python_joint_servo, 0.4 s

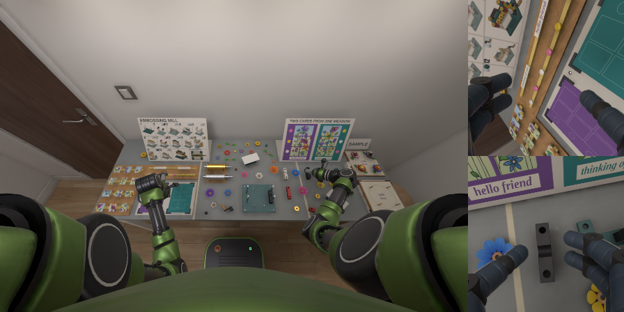R joints 44 13 70 52 -88 35, 549 -486 72, 58 -7 -81, -11 -99 0, 36, tips 0 -27 145, 12 26 147, -12 26 147. L joints 25 -14 116 0 -99 -7, 440 370 140, 65 20 -73, -70 -22 -68, 69, tips 0 44 145, 12 -43 147, -12 -43 147. Torso joints 746. Base. Head 0 57. Camera 102 0 938, 54 0 -84, 0 -100 0
right.servo_j([0.770, 0.232, 1.221, 0.899, -1.531, 0.602])
right.gripper.move(0.036)
right.move_thumb(0.000, -0.027, 0.145)
right.move_index(0.012, 0.026, 0.147)
right.move_middle(-0.012, 0.026, 0.147)
left.servo_j([0.428, -0.244, 2.032, 0.008, -1.736, -0.128])
left.gripper.move(0.069)
left.move_thumb(0.000, 0.044, 0.145)
left.move_index(0.012, -0.043, 0.147)
left.move_middle(-0.012, -0.043, 0.147)
torso.move(0.746)
base.move(0.000, 0.000, 0.000)
head.move(0.000, 1.000)

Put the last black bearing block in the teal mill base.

right.servo_j([0.765, 0.249, 1.168, 0.899, -1.521, 0.567])
right.move_middle(-0.012, 0.026, 0.146)
left.gripper.move(0.070)
left.move_index(0.012, -0.043, 0.146)
left.move_middle(-0.012, -0.043, 0.146)
